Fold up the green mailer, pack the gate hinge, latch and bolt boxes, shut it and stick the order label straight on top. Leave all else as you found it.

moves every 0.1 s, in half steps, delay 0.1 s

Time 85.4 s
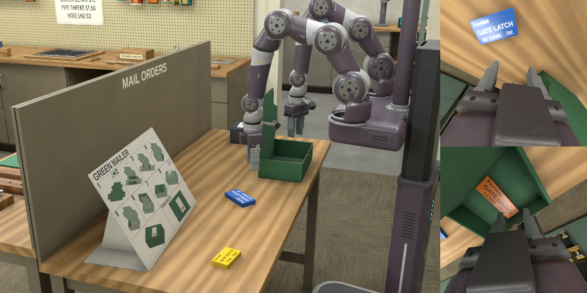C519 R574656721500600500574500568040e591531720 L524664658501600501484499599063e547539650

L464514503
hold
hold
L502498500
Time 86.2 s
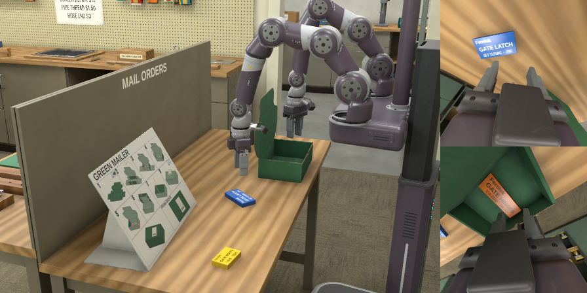C519 R571657718500600499571501570040e590531718 L516667653500600500477500597063e542545646

B490526558
R501496494502500500500 B489528563
B488529564
R502500502 B489526559
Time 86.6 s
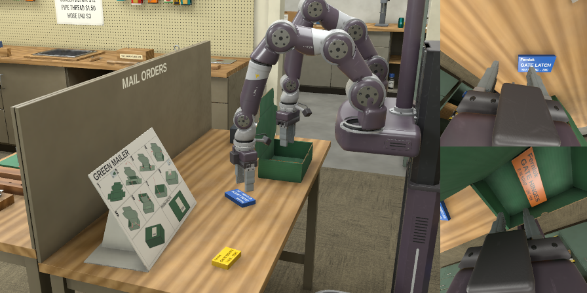C519 R561656692500600500558500582040e580531697 L518667618500600500460500592063e545545619

B492521550
B495515535
L501498506498500500500 B497508518
hold
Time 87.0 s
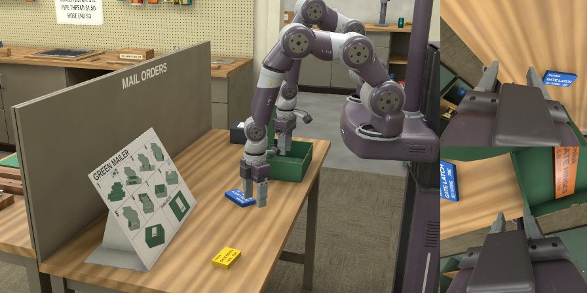C519 R557656672500600500546500589040e574531678 L525667593500600501448500586063e552545595

L501496506
hold
hold
hold
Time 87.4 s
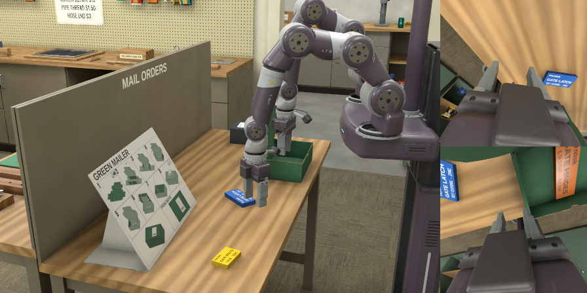C519 R557656673500600500546500589040e574531677 L524667594500600500448500586063e552545594

hold
hold
L502498502
hold
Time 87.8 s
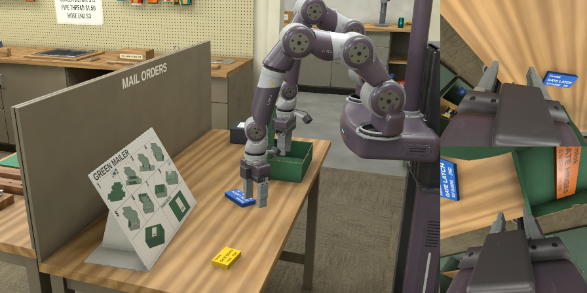C519 R557656672500600500546500589040e574531677 L525667593500600500448500585063e552545594

R502498500500500500538 L502498500500500500509
R482506484500508500500 L491500479500492500500
R451516462500518500500 L475504445500482500500
R432524446500524500500 L464508424500474500500
